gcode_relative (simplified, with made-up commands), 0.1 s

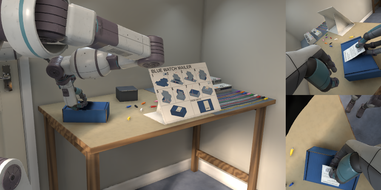R 576 -51 108, 89 -16 -43, -43 0 -90, 0, tips 22 48 152, 30 66 154, 6 68 155. L 659 100 161, 0 0 -100, -54 84 0, 18, tips 22 -39 153, 30 -77 155, 6 -78 155. Base. Camera -807 -721 557, 93 24 -26, 25 -97 1

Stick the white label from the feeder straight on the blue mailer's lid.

T1 M100 (index) -0.9 -1.7 -0.6
